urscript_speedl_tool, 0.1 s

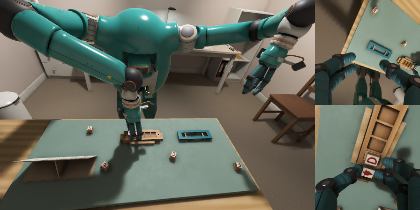R -55 451 370, 0 100 0, 48 0 -88, 23, tips 0 -16 146, 12 32 146, -12 16 147. L 355 240 422, -19 97 -14, -83 -23 -51, 41, tips 0 30 145, 12 -28 146, -12 -28 146. Base. Camera 504, 7 63 77, 99 -11 0

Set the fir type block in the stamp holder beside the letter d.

speedl(in_tool([0.000, 0.000, 0.000, 0.00, 0.00, 0.00]), a=5) # right
rq_move(239) # right
set_thumb([0.000, 0.000, 0.000]) # right
set_index([0.000, 0.000, 0.000]) # right
set_middle([0.000, 0.000, 0.000]) # right
speedl(in_tool([0.203, 0.070, 0.123, 0.05, -0.08, -0.63]), a=5) # left
rq_move(171) # left
set_thumb([0.000, 0.000, 0.000]) # left
set_index([0.000, 0.000, 0.000]) # left
set_middle([0.000, 0.000, 0.000]) # left
set_base([0.000, 0.000, 0.00])
